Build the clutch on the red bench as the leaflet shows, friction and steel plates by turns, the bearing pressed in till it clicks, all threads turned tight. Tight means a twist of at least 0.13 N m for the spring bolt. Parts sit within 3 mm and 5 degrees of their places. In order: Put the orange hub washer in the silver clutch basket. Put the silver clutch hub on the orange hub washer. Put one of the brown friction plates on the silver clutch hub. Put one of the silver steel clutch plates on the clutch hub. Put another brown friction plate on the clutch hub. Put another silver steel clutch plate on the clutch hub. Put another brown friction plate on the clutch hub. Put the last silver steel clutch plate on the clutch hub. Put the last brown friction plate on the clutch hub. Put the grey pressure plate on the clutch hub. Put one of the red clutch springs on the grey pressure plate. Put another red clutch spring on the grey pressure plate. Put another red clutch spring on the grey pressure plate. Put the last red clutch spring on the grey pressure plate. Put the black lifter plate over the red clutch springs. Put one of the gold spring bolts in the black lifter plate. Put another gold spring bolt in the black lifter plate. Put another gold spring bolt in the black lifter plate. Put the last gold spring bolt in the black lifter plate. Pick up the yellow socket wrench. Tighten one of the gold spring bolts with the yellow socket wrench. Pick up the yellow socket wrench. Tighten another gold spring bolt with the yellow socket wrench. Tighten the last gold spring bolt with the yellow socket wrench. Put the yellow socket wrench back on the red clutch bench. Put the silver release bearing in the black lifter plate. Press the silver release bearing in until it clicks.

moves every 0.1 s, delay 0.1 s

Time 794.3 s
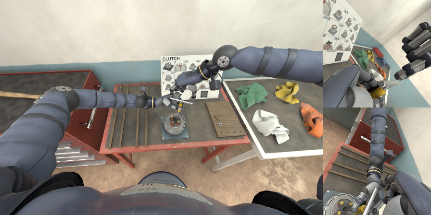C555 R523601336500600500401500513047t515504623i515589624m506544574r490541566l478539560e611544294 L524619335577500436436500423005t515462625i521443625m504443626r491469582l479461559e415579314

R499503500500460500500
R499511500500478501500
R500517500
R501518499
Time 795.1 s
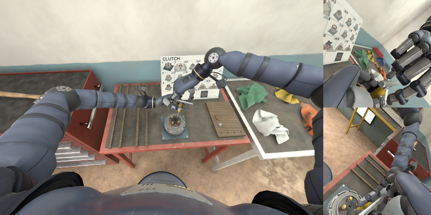C555 R523609336500600499400500495047t515504623i515589624m506544574r490541566l478539560e611550294 L524619335577500436436500423005t515462625i521443625m504443626r491469582l479461559e415579313

hold
hold
hold
hold
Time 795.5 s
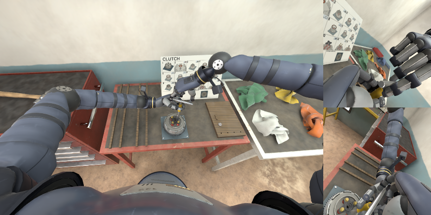C555 R523608336500600500400500506047t515504623i515589624m506544574r490541566l478539560e612549294 L524619335577500436436500423005t515463625i521443625m504443626r491469582l479461559e415579313

R500500499
Lt500499500
hold
R500500500
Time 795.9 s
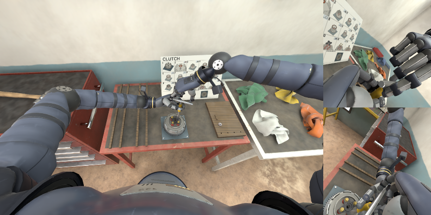C555 R523608337500600500400500506047t515504623i515589624m506544574r490541566l478539560e612549294 L524619335577500436436500423004t515462625i521443625m504443626r491469582l479461559e415579314

Rt499500500
Lt500500499
R501500499500502500500t500500501
R500500500500514500500t501500500e505487495
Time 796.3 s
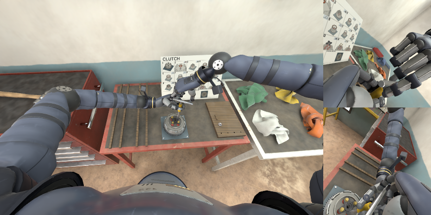C555 R523608336500600500400500507047t514504623i515589624m506544574r490541566l478539560e612549294 L524619335577500436436500423004t515462624i521443625m504443626r491469582l479461559e415579314

R500500500500528499500t501500500
R500499499500529500500t500501500e503476494
R500499499500517501500 Lt500500501
R500499500 Lt500499501
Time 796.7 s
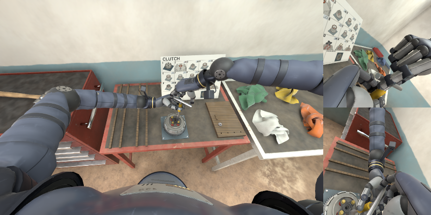C555 R523608336500600500408500539047t513504623i515589624m506544574r490541566l478539560e614541292 L524619335577500436436500423005t515463624i521443625m504443626r491469582l479461559e415579314

hold
hold
hold
Lt500500499
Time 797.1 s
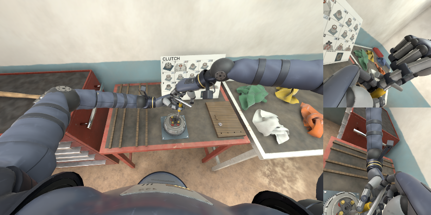C555 R523608336499600500408500540047t513504623i515589624m506544574r490541566l478539560e614541291 L524619335577500436436500423004t515462625i521443625m504443626r491469582l479461559e415579314

R499499500 Lt500500498
hold
Lt501500500
Rt501501499 Lt500500501
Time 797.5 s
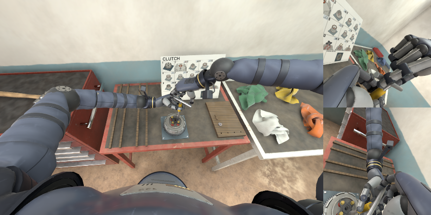C555 R523608336500600500408500540047t513505623i515589624m506544574r490541566l478539560e613541292 L524619335577500436436500423005t516463624i521443625m504443626r491469582l479461559e415579314

Ri499500500
R500499499500501500500
R500500500500511499500t501500500
R500500499500524499500t500500501e502496498
R500500499500529500500e502507499
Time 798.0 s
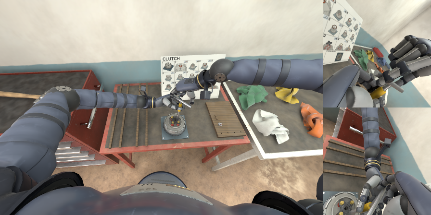C555 R523608336500600500419500559047t512505623i515589624m506544574r490541566l478539560e614540291 L524619335577500436436500423005t516463625i521443625m504443626r491469582l479461559e415579314

R500499500500521501500t499500500
hold
R500500500500502500500
R499500500
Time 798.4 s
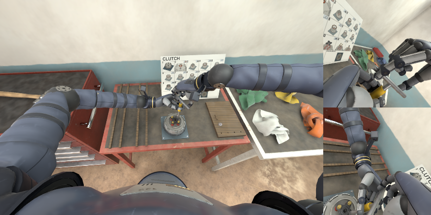C555 R523608336500600500427500569047t511505623i515589624m506544574r490541566l478539560e614542291 L524619335577500436436500423005t516462624i521443625m504443626r491469582l479461559e415579314

hold
Rt501500501
R500500500500502500500e501505500
R500500499500516500500i501500500e500516502
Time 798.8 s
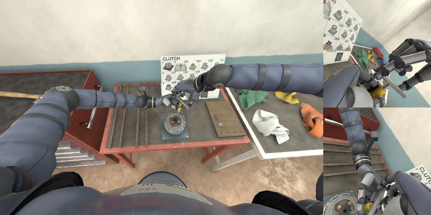C555 R522608336500600500428500569047t510504623i515589624m506544574r490541566l478539560e614542292 L524619335577500436436500423005t516462624i521443625m504443626r491469582l479461559e415579314

R501500500500531500500
R500499501501526500500
R499499501501512500500t502501500i499500500
hold
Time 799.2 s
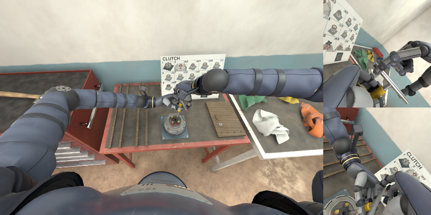C555 R523608337500600500453500588047t510504623i516589624m506544574r490541566l478539560e612546294 L524618335577500436436500423005t516462624i521443625m504443626r491469582l479461559e415579314

hold
hold
hold
R500500499499518500500i499499499
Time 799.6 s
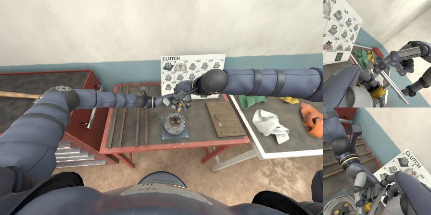C555 R522608337500600500453500588047t510504623i515590624m506544574r490541566l478539560e612546294 L524618335577500436436500423005t516462624i521443625m504443626r491469582l479461559e415579314

R500500499499533500500t502501500
R499500500501525500500
hold
R500499500500502500500
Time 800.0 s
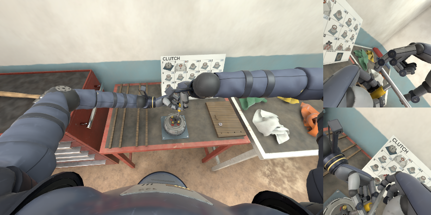C555 R523608336499600500482500598047t510505623i515589623m506544574r490541566l478539560e607548298 L524619335577500436436500423005t516462624i521443625m504443626r491469582l479461559e415579313

hold
Ri499500501
hold
R500500499500503499500
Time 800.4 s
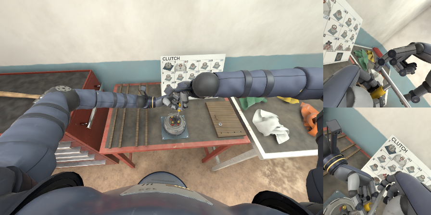C555 R522608336499600500482500598047t511505623i515590624m506544574r490541566l478539560e607548298 L524619335577500436436500423005t516462624i521443625m504443626r491469582l479461559e415579314

R500500499500517499500i499499500
R500500500500530500500e476501517
R500500500500524500500
hold
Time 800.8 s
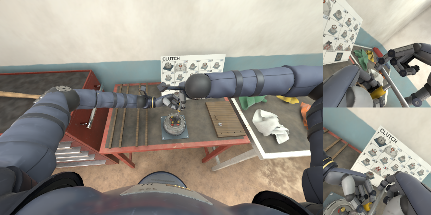C555 R523608336500600500512500599047t510505623i515590624m506544574r490541566l478539560e600548303 L524619335577500436436500423005t516462624i521443625m504443626r491469582l479461559e415579313

Rt502501501
Lt500499500i501501500
Li501502500
R499500500 Li500501500
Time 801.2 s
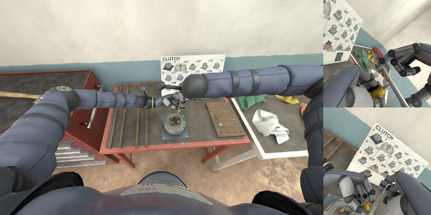C555 R523608336500600500513500599047t510505624i515590624m506544574r490541566l478539560e600548303 L524619335577500436436500423004t516462625i522443625m504443626r491469582l479461559e415579314

Rt502501500
R500500500500510500500
R501500500500527500500 Lt499499499i499500500
R500500500500530500500
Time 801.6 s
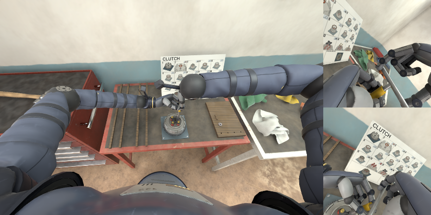C555 R523608337500600500530500595047t510505624i515590624m506544574r490541566l478539560e595550306 L524619335577500436436500423004t515462624i521443626m504443626r491469582l479461559e415579314

R499500500500517500500e485502508 Lt499499499i499501499
Li500501500
R501500499 Li501501500
Ri500498500 Lt500499500i502501500
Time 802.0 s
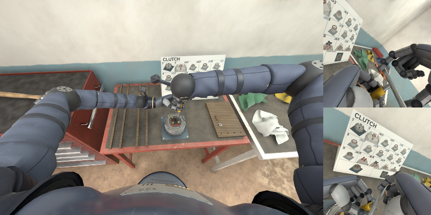C555 R523609336500600500543500590046t510505624i515590624m506544574r490541566l478539560e592551307 L524620335576500436436500424004t515462624i520443626m504443626r491469582l479461559e415579314

Lt499499501i502501500
Ri500498499 Li502501499
R499500501 Lt500498501
Rt502500500 Li499500499
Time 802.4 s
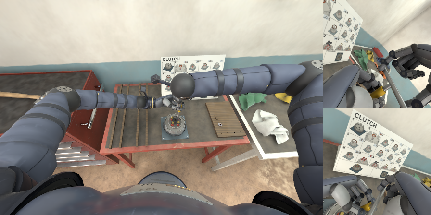C555 R523609336500600500543500590046t510505624i515589623m506544574r490541566l478539560e592551307 L524620335577500436436500423004t514462625i523444625m504443626r491469582l479461559e415579313

Lt500497499i497499500
Lt501497498i496499501
Ri499499501 Lt501499497
R500500500500503500500t502501500 Lt500501497i500500501
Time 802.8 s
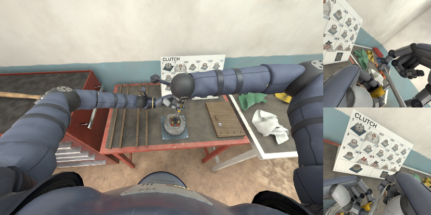C555 R522609337500600500543500590046t510505623i515589624m506544574r490541566l478539560e592551307 L524620335577500436436500423003t515461624i519442626m504443626r491469582l479461559e415579314

R500500499500517500500i499499501e484491507 Lt500501497i502501500e500500501
R500501499500530500500e471479511 Lt500501499
R499500500500523499500t502501500 Lt500500501
R499499501500510499500e491491503 Lt500498503
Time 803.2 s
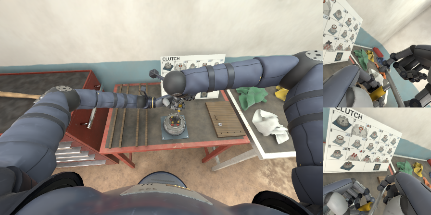C555 R523608336500600500567500574046t510505623i515589625m506544574r490541566l478539560e584545310 L524619335577500436436500423005t515463622i521443626m504443626r491469582l479461559e415579314

Lt500498502
Rt503502500 Li500500499
Ri499500499
R499500499500500500500
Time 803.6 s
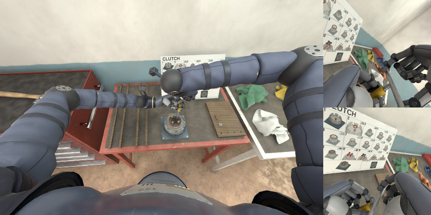C555 R522608337500600500568500573045t510506623i515589624m506544574r490541566l478539560e583544311 L524619335577500436436500423004t514462625i521443625m504443626r491469582l479461559e415579314

Rt503502500
R500500500500510500500e492492502
R501500500500528500500e477481505
R500499500500531500500t503502500e476484505
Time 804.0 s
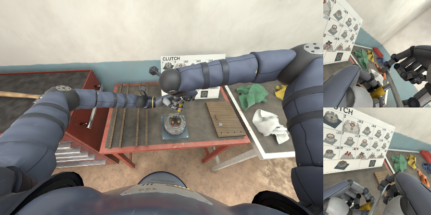C555 R522608337499600500580501560045t510507623i515590624m506544574r490541566l478539560e579540312 L524619335577500436436500423004t514462625i521443625m504443626r491469582l479461559e414578314

R499499500500517499500
R500499500
R501499500500501500500 Li500501501
Rt502502501i498498501
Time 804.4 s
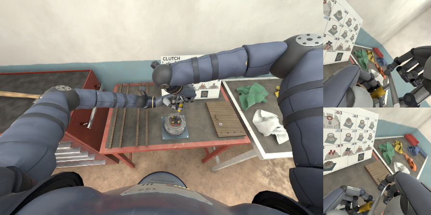C555 R523608336500600500588500547045t510507623i515590624m506544574r490541566l478539560e576538312 L524618335577500436436500423004t515462625i521443625m504443626r491469582l479461559e415578314

R500499500500511500500e492493501
R499500500500528500500e479484502
R499500500500531500500t503503500i499498500e479487502 Li500500499
R500499500500518500500
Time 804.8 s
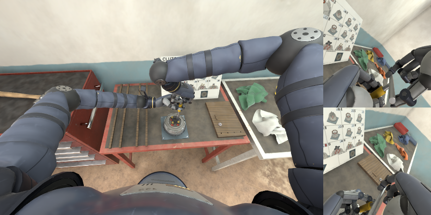C555 R522608337500600500598500520044t510507623i515590625m506544574r490541566l478539560e570535313 L524619335577500436436500423004t515462625i521443626m504443626r491469582l479461559e415579314

Ri499497499 Li499500499
hold
R500500499
hold
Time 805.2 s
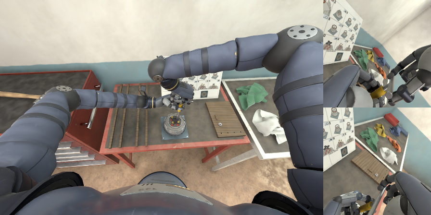C555 R522608337499600500599501516044t510507623i515589624m506544574r490541566l478539560e569535313 L524619335577500436436500423004t515462625i520443625m504443626r491469582l479461559e415579314

R499498499500495499500 Li501500501
R500495500500486500500
R501488500500485500500
R501478499500492500500
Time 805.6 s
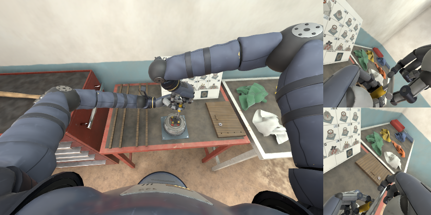C555 R523606337500600500595500530041t513509623i514588624m506544574r490541566l478539560e571533312 L524619335577500436436500423004t515462625i521443626m504443626r491469582l479461559e415579314

R500479499500487500500t502496500i501501500
R499489500500469500500t502495500e518483491
R500498501500454500500i501502500e527487489
R501500500500449500500
